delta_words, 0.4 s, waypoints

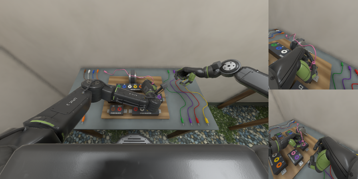R 259 431 341, -54 80 -25, -41 1 91, 11, tips 17 28 106, 18 65 107, 6 43 74, -10 40 66, -21 39 59. L 129 508 389, 53 59 61, 70 10 -70, 2, tips 19 -34 106, 18 -57 108, 6 -46 62, -10 -44 55, -22 -42 50. Base. Head 0 56. Camera 582, 0 83 56, 100 0 0

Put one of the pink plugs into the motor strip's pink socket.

R right 0 open 1t500500500i500500500m500500500r500500500l501500500 L down 6 tipaway 0 close 2t501488493i502511494m500500500r500500500l500500500 B500500500 E500499
